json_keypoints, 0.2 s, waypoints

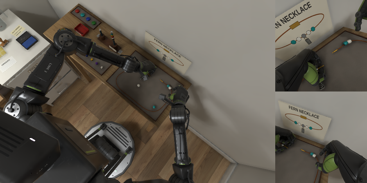R 563 -156 959, 14 38 -91, 99 0 15, 14, tips 15 26 124, 15 67 125, 6 43 75, -10 40 66, -22 39 60. L 583 17 899, -4 -20 -98, -99 16 1, 6, tips 18 -32 106, 18 -62 108, 6 -43 74, -10 -40 66, -22 -39 60. Base. Camera 244 -186 1795, 23 20 -95, 65 -76 -1
{"right": {"points": [546.6, -202.0, 1068.7, 545.9, -156.1, 956.5, 580.0, -156.2, 961.5], "thumb": [15.1, 25.7, 124.2], "index": [15.4, 66.9, 125.1], "middle": [6.1, 43.4, 74.6], "ring": [-10.0, 40.0, 66.3], "little": [-21.5, 38.8, 59.9]}, "left": {"points": [587.3, 41.0, 1016.7, 569.8, 18.9, 899.4, 595.2, 14.7, 899.2], "thumb": [17.7, -32.0, 106.1], "index": [18.2, -62.1, 107.6], "middle": [6.0, -43.2, 74.0], "ring": [-9.9, -40.0, 65.7], "little": [-21.6, -39.2, 59.7]}, "base": [0.0, 0.0, 0.000]}

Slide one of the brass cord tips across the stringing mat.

{"right": {"points": [547.1, -202.0, 1068.5, 546.2, -156.1, 956.3, 580.5, -156.2, 961.3], "thumb": [15.0, 26.2, 124.3], "index": [15.2, 67.4, 125.2], "middle": [6.1, 43.8, 74.4], "ring": [-10.0, 40.0, 66.6], "little": [-21.3, 38.9, 60.2]}, "left": {"points": [587.2, 41.5, 1012.9, 572.2, 19.2, 895.6, 591.9, 15.9, 895.4], "thumb": [17.6, -35.9, 106.1], "index": [18.2, -57.2, 107.6], "middle": [5.7, -43.6, 74.2], "ring": [-9.9, -40.3, 65.3], "little": [-21.4, -39.2, 59.7]}}
